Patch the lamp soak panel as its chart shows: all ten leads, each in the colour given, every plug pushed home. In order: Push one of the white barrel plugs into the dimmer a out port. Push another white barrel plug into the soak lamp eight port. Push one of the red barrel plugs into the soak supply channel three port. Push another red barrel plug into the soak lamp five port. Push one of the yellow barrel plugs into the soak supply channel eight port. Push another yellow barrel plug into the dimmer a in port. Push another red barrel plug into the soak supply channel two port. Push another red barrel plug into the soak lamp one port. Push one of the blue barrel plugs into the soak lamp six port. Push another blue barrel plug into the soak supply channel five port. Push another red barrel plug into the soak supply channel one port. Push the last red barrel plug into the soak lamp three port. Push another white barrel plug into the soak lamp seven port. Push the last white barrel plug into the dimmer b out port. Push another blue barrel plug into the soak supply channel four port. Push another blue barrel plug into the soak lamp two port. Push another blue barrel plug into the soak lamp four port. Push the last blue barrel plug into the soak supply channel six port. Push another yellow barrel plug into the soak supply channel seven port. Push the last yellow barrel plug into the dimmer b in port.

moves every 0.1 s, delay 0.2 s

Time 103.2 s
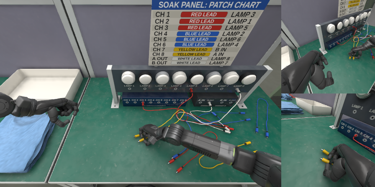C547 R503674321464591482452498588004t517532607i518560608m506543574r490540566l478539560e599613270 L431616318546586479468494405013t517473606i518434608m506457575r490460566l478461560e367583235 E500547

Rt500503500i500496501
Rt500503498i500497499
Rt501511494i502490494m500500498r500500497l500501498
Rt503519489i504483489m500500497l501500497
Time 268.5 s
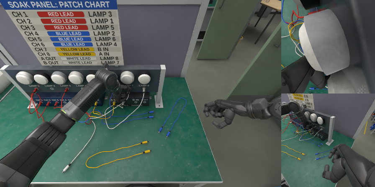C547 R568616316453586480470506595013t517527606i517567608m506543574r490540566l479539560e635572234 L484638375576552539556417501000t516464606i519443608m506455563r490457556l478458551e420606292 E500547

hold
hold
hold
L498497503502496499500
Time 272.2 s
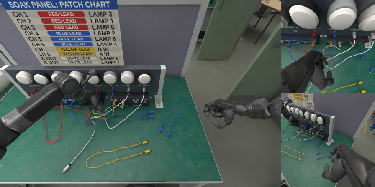C547 R568616316453586480470506595013t517527606i517567608m506543574r490540566l479539560e635572234 L452636343557574464525443422013t518473606i517433608m506457574r490460566l479461560e386595275 E500547

L484502485507529500500
L484502485507528500500
L484502485507528499500
L484502485506529498500
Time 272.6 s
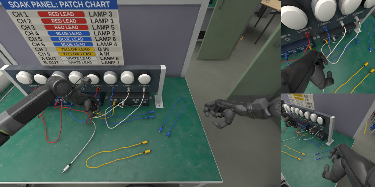C547 R568616316453586480470506595013t517527606i517567608m506543574r490540566l479539560e635572234 L445637336539579452492451413013t518473606i517433608m506457574r490460566l479461560e382592271 E500547

L484502486506528497500
L484502485506528497500
L485502485506528497500
L485502484505529496500
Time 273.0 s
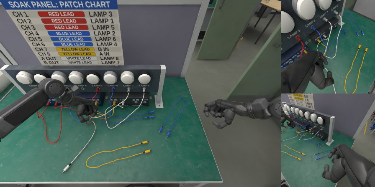C547 R568616316453586480470506595013t517527606i517567608m506543574r490540566l479539560e635572234 L438638330521582447457459419013t518473606i517433608m506457574r490460566l479461560e379591268 E500547

L485502485505529495500
L485502485504529494500
L485503484504528494500
L484503484503528494500
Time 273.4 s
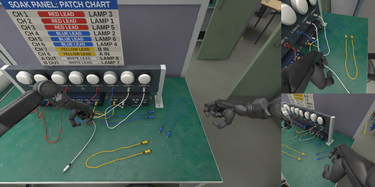C547 R568616316453586480470506595013t517527606i517567608m506543574r490540566l479539560e635572234 L432639324504586449427468440013t518473606i517433608m506457574r490460566l479461560e378590266 E500547

L484502484503528494500
L485502484502529494500
L485502484501528494500
L485502485500528493500e500496504
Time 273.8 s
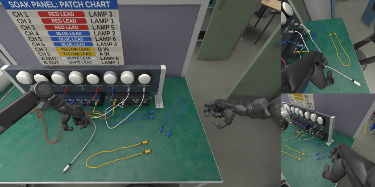C547 R568616316453586480470506595013t517527606i517567608m506543574r490540566l479539560e635572234 L426640319494588454408477468013t518473606i517433608m506457574r490460566l479461560e377590265 E500547

L485502484500528493500e500497503
L485502484499528494500
L485503484498529494500
L485503485498528494500e501497505
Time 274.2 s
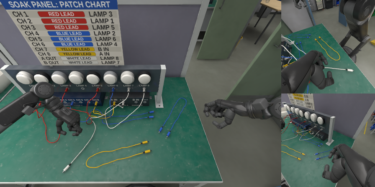C547 R568616316453586480470506595013t517527606i517567608m506543574r490540566l479539560e635572234 L418642312484590460401487511013t518473606i517433608m506457574r490460566l479461560e377589266 E500547

L485502484498528494500e497489505
L485501485497525495500e497488506
L491501491498516496500e498492504
hold
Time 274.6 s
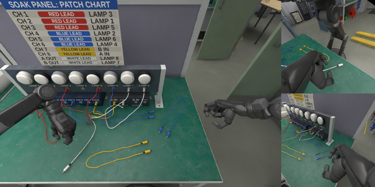C547 R568616316453586480470506595013t517527606i517567608m506543574r490540566l479539560e635572234 L412643305477591466413496549013t518473606i517433608m506457574r490460566l479461560e377587267 E500547

hold
L500499500
hold
B502495501
B503490501
